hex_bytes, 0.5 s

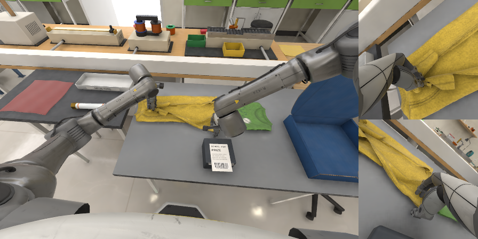R 175 601 389, 0 100 0, 9 0 100, 42, tips 14 22 134, 24 80 136, 7 80 135, -11 80 131. L -145 589 530, -1 94 -35, -2 -35 -94, 0, tips 17 -43 136, 26 -55 136, 4 -51 134, -11 -51 131. Base. Head 6 53. Camera 618, 0 80 60, 100 0 0

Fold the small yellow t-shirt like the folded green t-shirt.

802815801800800800D708138827DE8007A97E87FF7BD7F28017CA800800800800800800800FFF800800800800800800800800800800800800800800800800800
